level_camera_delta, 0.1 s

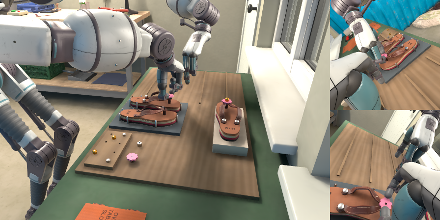R 19 390 839, -1 100 0, 55 0 83, 11, tips 24 35 133, 26 78 136, 9 56 79. L 103 362 979, 1 100 -1, 35 1 93, 47, tips 21 -12 154, 21 -104 155, 9 -54 93. Base. Camera 464, 0 47 88, 100 0 0

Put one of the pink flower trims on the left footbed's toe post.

R502501502500500500489t500503498i501495498m500499501 L500500500500500500501t500500500i501500500m500500500 B500500500
